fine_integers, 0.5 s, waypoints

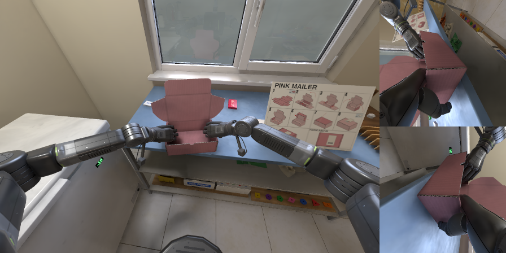R 617 -54 24, 63 6 -77, -12 99 -2, 6, tips 12 41 124, 20 62 124, 4 62 124, -12 62 121, -27 64 109. L 568 178 29, 64 14 -75, -20 98 1, 38, tips 15 -20 124, 21 -73 125, 4 -73 126, -12 -74 121, -27 -76 109. Base. Head 6 38. Camera 128 10 543, 72 8 -69, 11 -99 -1
61737,-5371,2404,-1620,24519,254,569,1191,4095,12392,2030,6161,12413,425,6168,12422,-1248,6240,12108,-2740,6400,10872,56775,17796,2926,-2413,24125,1024,3811,1479,-2036,12444,2116,-7347,12531,425,-7346,12554,-1250,-7409,12128,-2739,-7574,10930,0,0,0,1064,6644

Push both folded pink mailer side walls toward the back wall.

61672,-5339,2308,-1668,24437,357,0,1077,5299,11961,2130,6062,12413,442,5771,12334,-1210,6159,12092,-2755,6470,10875,57045,18053,2149,-2279,23871,1160,2468,1489,-2715,12445,2115,-6599,12533,426,-6502,12559,-1250,-6810,12128,-2738,-6826,10933,0,2,2,1064,6644
